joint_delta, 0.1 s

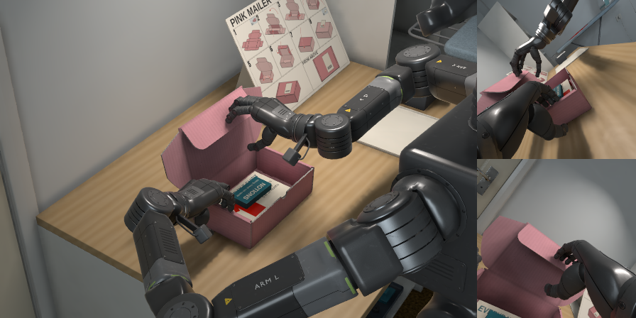R joints 78 27 -94 117 -10 -86 93, 543 -18 173, 69 6 -73, 72 6 69, 60, tips 15 12 125, 21 85 126, 4 89 125, -13 86 122, -27 87 109. L joints 53 51 -57 91 122 -56 -72, 470 136 73, 4 -44 -90, -7 90 -44, 52, tips 15 -14 125, 21 -80 126, 4 -80 125, -12 -81 122, -27 -83 109. Torso joints 239. Base. Camera -302 944 1044, 54 -60 -59, -75 -67 0

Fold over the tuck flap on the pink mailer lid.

R508502513519532485485501t500495500i500501500m500495500r500500500l500500500 L501499494499493500505498t500500500i500500499m501504500r500500500 B500500500
